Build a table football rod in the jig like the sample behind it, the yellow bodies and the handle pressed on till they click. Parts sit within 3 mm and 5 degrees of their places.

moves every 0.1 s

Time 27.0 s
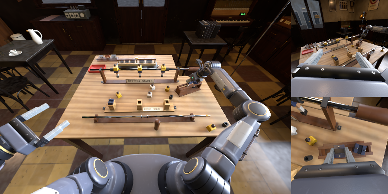C550 R589639411482588543593500537033e612595308 L417583302551512585584514447110e445534222 E500550

R499487499
R499489499
R500489499
R500493499
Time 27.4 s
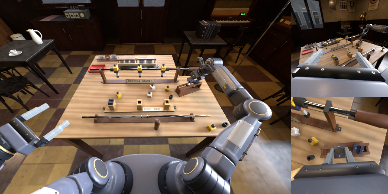C550 R589635411482588543593500537033e611593308 L417583302551512585584514447110e445534222 E500550

hold
hold
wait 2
R500487499
R498475498
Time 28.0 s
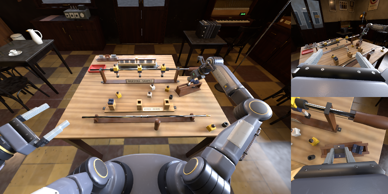C550 R589632410482588543593501537033e611592308 L417583302551512585584514447110e444534221 E500550

R488469494501501500500
R476475488501502500500
R463484481501504500500
R454494477501505501500
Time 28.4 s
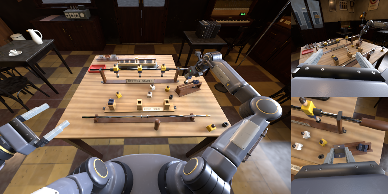C550 R577624405484588545594500533033e610584305 L417583302551512585584514447110e445534222 E500550

R451500476501505501500
R451500476500505502500e498488495
R450500475500505502500e495488499
R450500475501505502500e491486501
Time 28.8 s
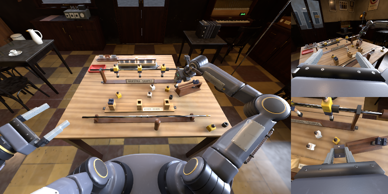C550 R557625395486587547597502526033e610579303 L417583302551512585584514447110e444534222 E500550

R450500475501505501500e488485503
R450500475501505501500
R451499476500505502500
R450500475500505502500
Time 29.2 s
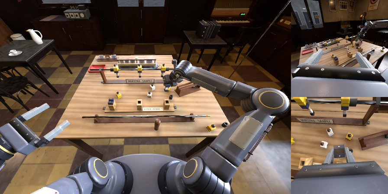C550 R536625385487586549598504519033e603572305 L417583302551512585584514447110e445534222 E500550

R451500475501505501500
R451500475501505501500e474490514
R451500476501506502500e472493516
R451500476501506502500e469493517
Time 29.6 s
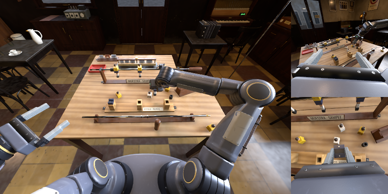C550 R515625375490585551599505511033e593567311 L417583302551512585584514447110e445534222 E500550

R451500475501505501500e465493517
R451500475501505501500e462495517
R452502476500505502500
R457504479500504502500
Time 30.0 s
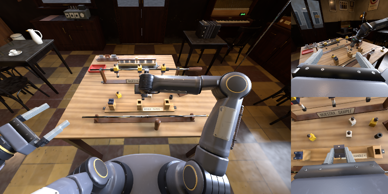C550 R495626366492585553600507504033e577565318 L417583302551512585584514447110e445534222 E500550

R474508486501503501500
R489510493
R500507498
R501503499
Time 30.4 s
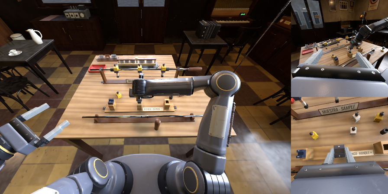C550 R490630363493584553600507502033e570565321 L417583302551512585584514447110e445534222 E500550

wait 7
R501499499
hold
hold
R501499499
hold
hold
R501498500
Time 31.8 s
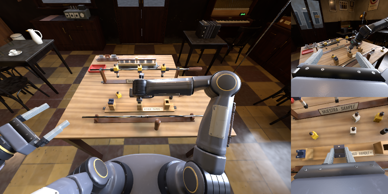C550 R490630363493584553600507502033e570565321 L417583302551512585584514447110e445534222 E500550

R502498500
R502500499
R502502498
R503502497
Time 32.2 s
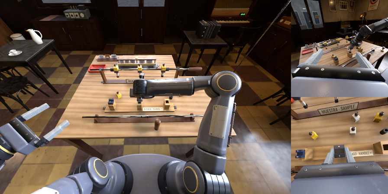C550 R491630363493584553600507502033e571565321 L417583302551512585584514447110e445534222 E500550

R503502497
R500504500497500497500
R496507503495500495500
R496507503496500496500
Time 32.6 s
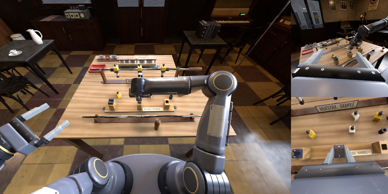C550 R490631364498587550600502502033e568566322 L417583302551512585584514447110e445534222 E500550

hold
R499506500499500501500
hold
hold
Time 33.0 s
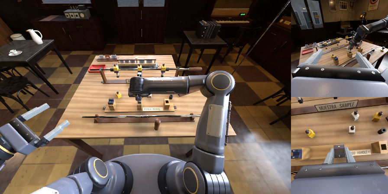C550 R490631364498587549600501502033e567566322 L417583302551512585584514447110e445534222 E500550

R498502502497500499500
R497498504495500496500
R496494504494500494500
R496490502494500494500
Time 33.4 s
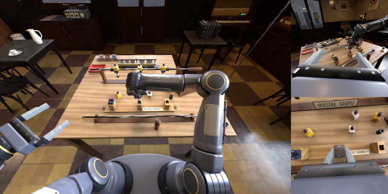C550 R489630365504590543600495502033e563567323 L417583302551512585584514447110e445534221 E500550

R498493500496500496500
hold
hold
hold
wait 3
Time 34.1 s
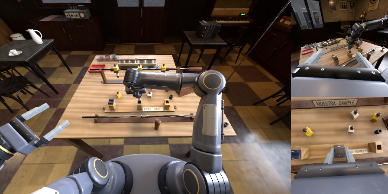C550 R488629366506591540600493502033e560567324 L417583302551512585584514447110e445534222 E500550

R500502499
R500505498
R500506498
R501504499
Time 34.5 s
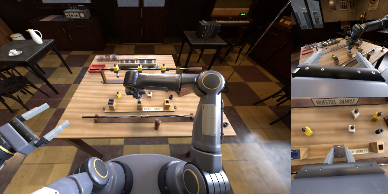C550 R488631365506591541600492502033e560568324 L417583302551512585584514447110e445534222 E500550

R499502501
R498502502500500501500
R501504499503500503500
R504507496506500506500e515502499
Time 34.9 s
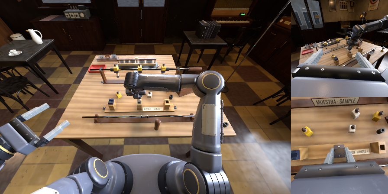C550 R488632366504590543600495502033e560568325 L417583302551512585584514447110e445534222 E500550

R504506496
R502502498501500502500
hold
hold
R502512498501500501500
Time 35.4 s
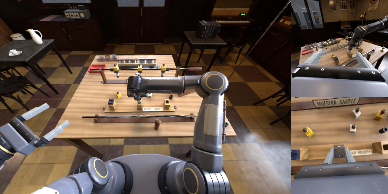C550 R489634365501589545600498502033e564569324 L417583302551512585584514447110e445534222 E500550

R502525497502500502500
R502529498502500502500
R501522498501500501515
R501511499
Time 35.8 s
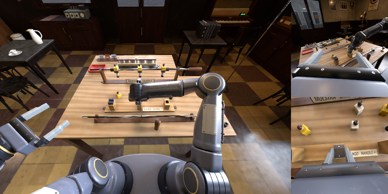C550 R489644364499588547600500502033e564572326 L417583302551512585584514447110e445534222 E500550

hold
R501500499
hold
hold
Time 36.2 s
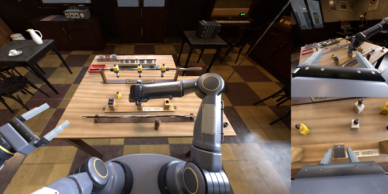C550 R489645364499589547600500501048e564573327 L417583302551512585584514447110e445534222 E500550

hold
hold
R501485496
R504470495
R512459499e515483487
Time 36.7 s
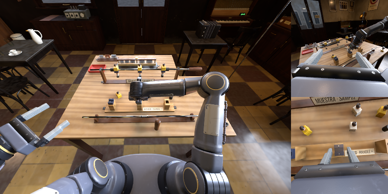C550 R490637363499588547600500502048e566570324 L417583302551512585584514447110e445534222 E500550

R523459506e523485485
R536470513e531489483
R544484517e536495483
R549493520e538500484
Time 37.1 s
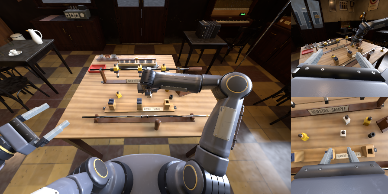C550 R505626369499589546600500502048e577565318 L417583302552512585584514447110e445534222 E500550

R551497521
R551498522
R551498522
R550497521
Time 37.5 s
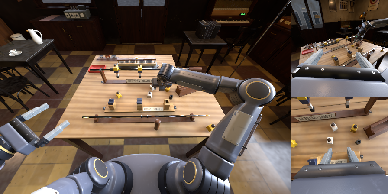C550 R526626379499589546600500502048e591566311 L417583302551512585584514447110e445534222 E500550

R550497520501499500500e526507485
R551497521e525509486
R550498521e521509488
R550498521e518509490
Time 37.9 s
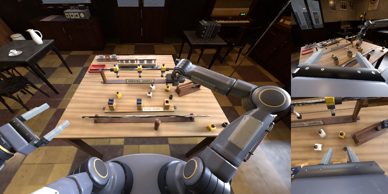C550 R548625388499588547600500503048e601569305 L417583302551512585584514447110e445533222 E500550

R550498521
R549498520
R550497521
R550497521
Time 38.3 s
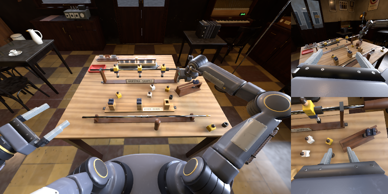C550 R569624397498588547600500503048e607573302 L417583302551512585584514447110e444533222 E500550

R549498521
R549498521
R550498521
R550498520
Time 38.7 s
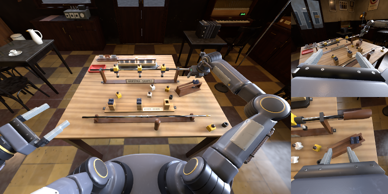C550 R589624406498588547600500503048e610579303 L417583302551512585584514447110e444533222 E500550

R548501520
R541514519
R531527516
R518530510
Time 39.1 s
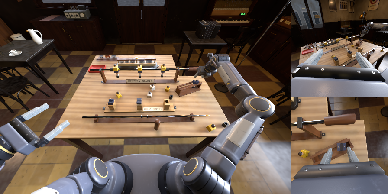C550 R605632414498588547600500503048e609587308 L417583302551512585584514447110e444533222 E500550

R506524506
R500513502
hold
hold
hold
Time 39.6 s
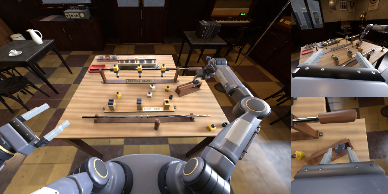C550 R606637415499588547600500502048e609590309 L417583302551512585584514447110e444534222 E500550

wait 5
R499499499
hold
hold
hold
R499510502
R499520505500500500496e499516507
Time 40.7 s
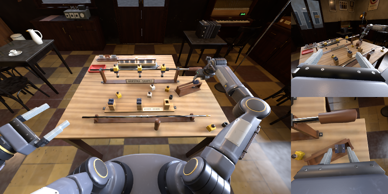C550 R606638416499588547600500502048e609591310 L417583302551512585584514447110e445534222 E500550

R500525506
R500520505
R499511502
hold
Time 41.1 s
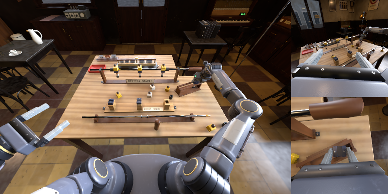C550 R606647418499588547600500502044e609597312 L417583302551512585584514447110e445534221 E500550

hold
R500498499500500500485
hold
hold
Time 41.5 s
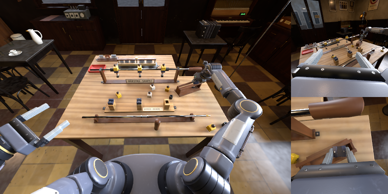C550 R606647418499588547600500502039e609597312 L417583302551512585584514447110e445534221 E500550

hold
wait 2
R500494499
R500489499500498500500
R499486499500488500500
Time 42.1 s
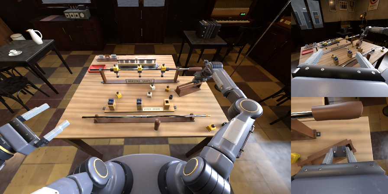C550 R606644418497588547600500505039e608596312 L417583302551512585584514447110e445534222 E500550

R499488498500479500500
R499490498500476500500
R499491498500479500500
R499493499500488500500
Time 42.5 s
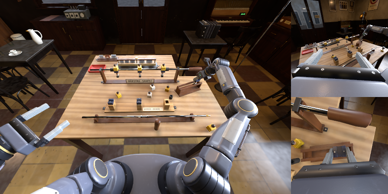C550 R606640417483588543593500536039e606598314 L417583302551512585584514447110e445534222 E500550

R499494499
R499492499
R500489499
R500488499
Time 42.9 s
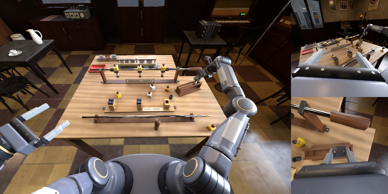C550 R606637417483588543593500537039e605597315 L417583302551512585584514447110e445534222 E500550

R500489499501499500500
hold
R500497499500500500500
hold
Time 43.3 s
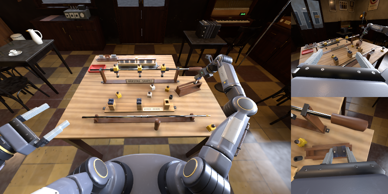C550 R606635417482588543593500537039e605596315 L417583302551512585584514447110e445534222 E500550

hold
hold
R499487499
R498476498500499500500
R490469492501495500500
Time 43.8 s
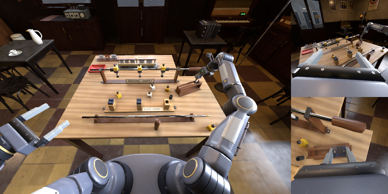C550 R605631417482588543593500538039e603594316 L417583302551512585584514447110e444534221 E500550

R481474484501490500500
R470484475502485500500
R461495468502481501500
R456499464502478501500
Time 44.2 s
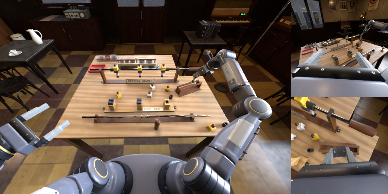C550 R594624408474587541583499555039e611590308 L417583302551512585584514447110e445534222 E500550

R456499465501477501500
R455500465501477501500
R456501465502478501500
R456500464502478501500
